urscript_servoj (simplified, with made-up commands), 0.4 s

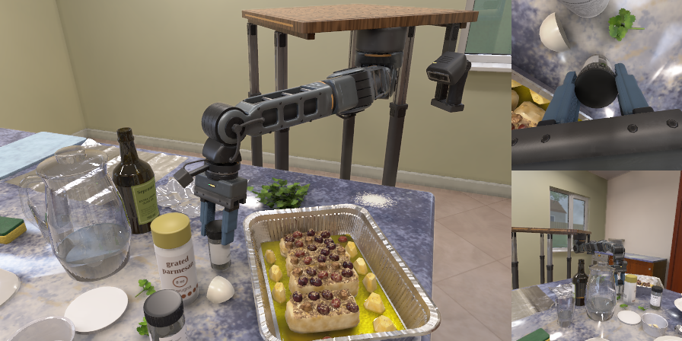R joints 35 100 105 38 76 78 -20, 786 -624 84, 11 -16 -98, -79 -62 1, 45. Torso joints 274. Camera 1432 -697 528, -88 22 -43, 25 97 -4
servoj([0.6097, 1.7454, 1.8281, 0.6648, 1.3211, 1.3604, -0.3528])
rq_move(134)
set_torso([0.274])

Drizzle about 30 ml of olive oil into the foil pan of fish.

servoj([0.5990, 1.7733, 1.8219, 0.6760, 1.3231, 1.3635, -0.3581])
rq_move(147)
